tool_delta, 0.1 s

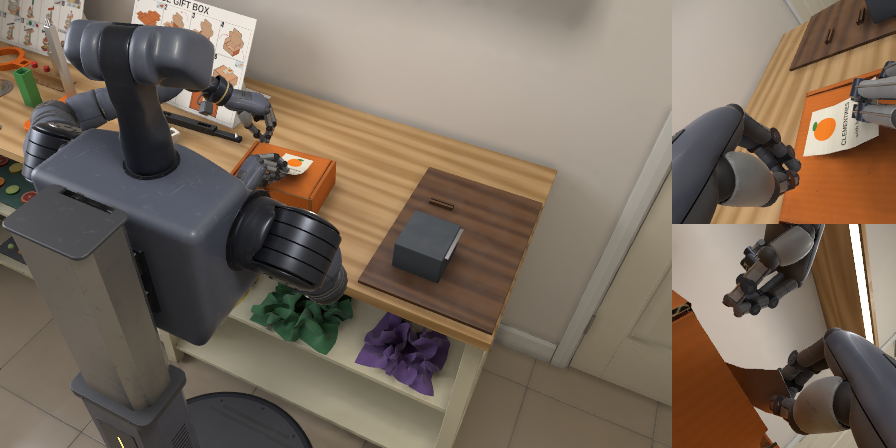R -107 913 1105, 80 38 47, 10 -85 52, 0, tips 15 43 124, 23 55 125, 6 53 124, -10 43 56, -22 42 51. L -158 886 1203, 20 98 3, -97 21 -15, 0, tips 16 -43 124, 23 -53 125, 6 -51 126, -10 -41 61, -21 -40 55. Base. Camera 1815, 1 70 71, 100 -2 0

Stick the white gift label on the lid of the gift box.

R501494502504500497500t500511496i499495498m499494497r500499500l500500500 L519458524500500500501t500496499i500502499m500503498r500500500l501500501 B500500500
